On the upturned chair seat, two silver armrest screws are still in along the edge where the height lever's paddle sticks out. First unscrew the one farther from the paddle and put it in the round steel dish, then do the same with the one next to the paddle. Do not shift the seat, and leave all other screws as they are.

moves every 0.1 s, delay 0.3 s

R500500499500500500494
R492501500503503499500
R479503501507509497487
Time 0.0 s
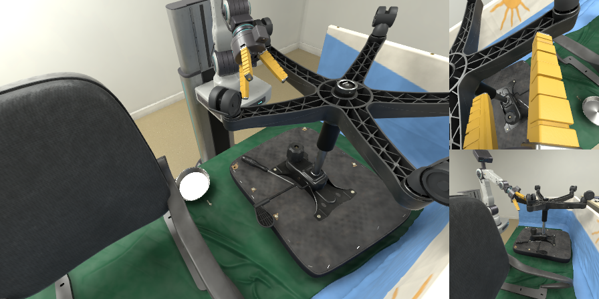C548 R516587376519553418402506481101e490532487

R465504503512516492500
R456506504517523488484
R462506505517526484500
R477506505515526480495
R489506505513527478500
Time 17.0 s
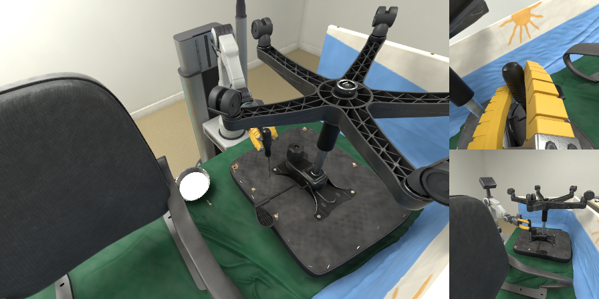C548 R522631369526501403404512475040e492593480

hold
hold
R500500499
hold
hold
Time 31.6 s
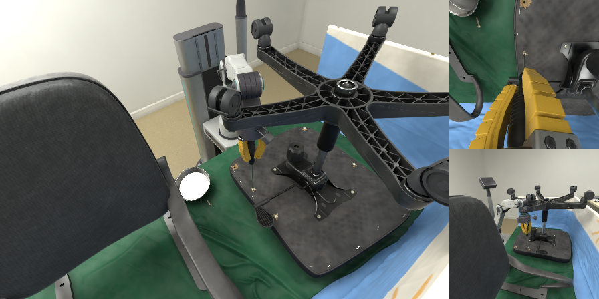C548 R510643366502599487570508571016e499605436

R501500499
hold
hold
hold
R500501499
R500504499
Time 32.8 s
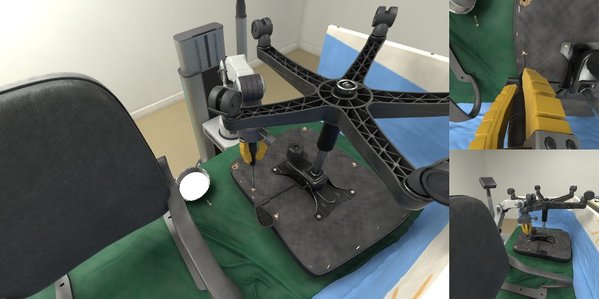C548 R511645365502599487569508572017e499604436

R502503500500461505500
R502503500500461505500
R501503500500461505500
R501503501500461505500
R501503501500461505500
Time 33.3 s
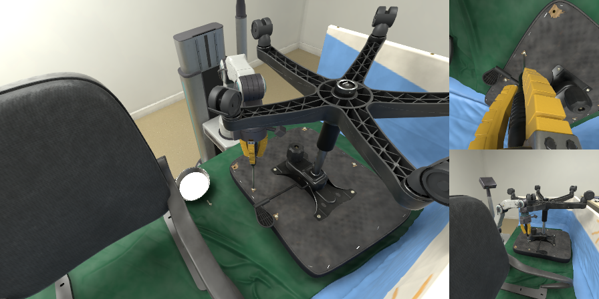C548 R512645366502599487509513599017e500604436

R500501501499461505500
R500501501499461505500
R500502501500464504500
R500501501500477503500
R500501500
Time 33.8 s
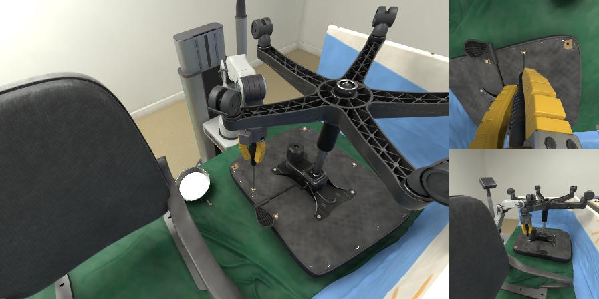C548 R512645366502599488440511579017e500604436

hold
hold
R498502499
R495502498500501500500
R496503498
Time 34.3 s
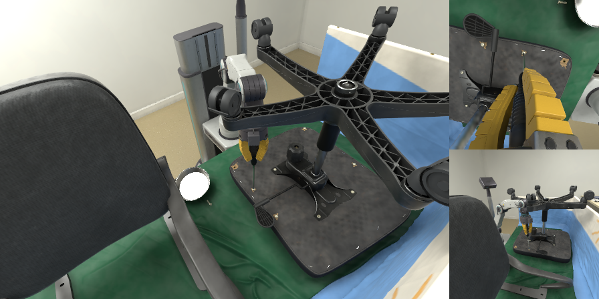C548 R512646367502599488416508554016e500604436

hold
R499506499
R499509498
R500511497
R500513497501498501500
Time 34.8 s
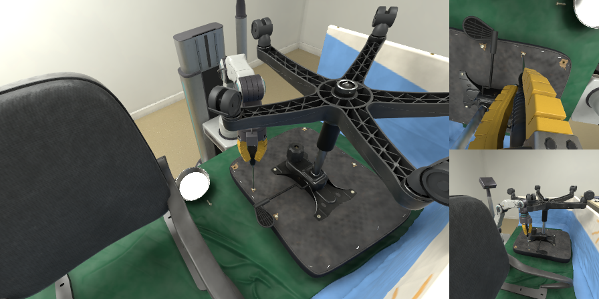C548 R511646366502599488417508555017e499604436

R500513497501484502500
R500513496501471504500
R500514496501477503500
R499514497502490502500
R499514497502496501500
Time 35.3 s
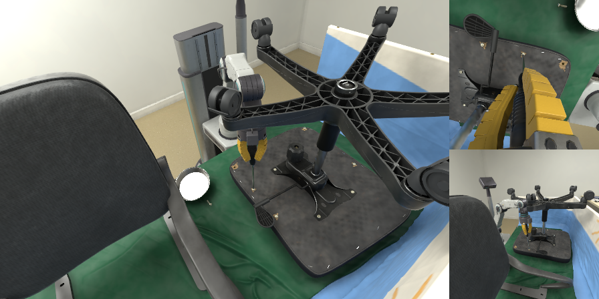C548 R511646367502599487412508547017e499603437

hold
hold
R499516497
R499518496502495501500
R499519496502476504500
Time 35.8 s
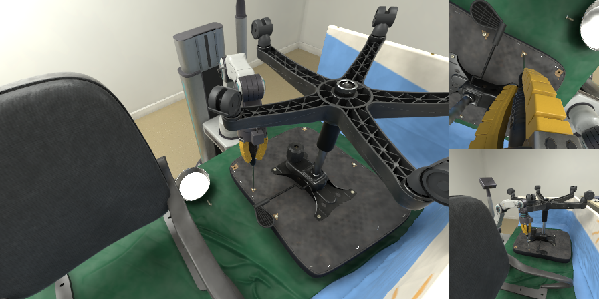C548 R511646367502599487405506529017e499604437

R499519496501454506500
R499519496501444507500
R499519496501442508500
R499519496501442508500
R499519496501446507500
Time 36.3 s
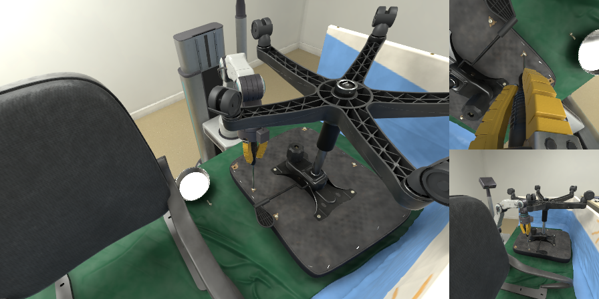C548 R511646367502599487401501488017e499604437

R500519495502465505500
R500519495502485502500
R500519496502495501500
hold
R500519496502495501500
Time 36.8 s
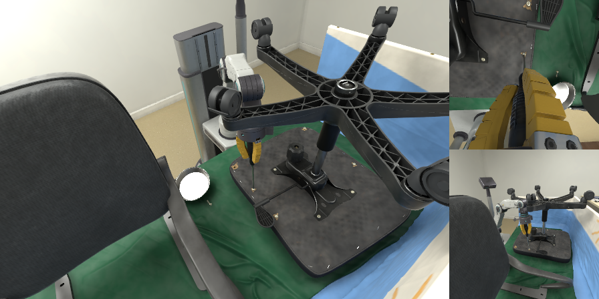C548 R511646367502599487440491421017e499604437

R500519496502479503500
R500519496501461505500
R500519496501453506500
R501519496500451506500
R501519496500451506500
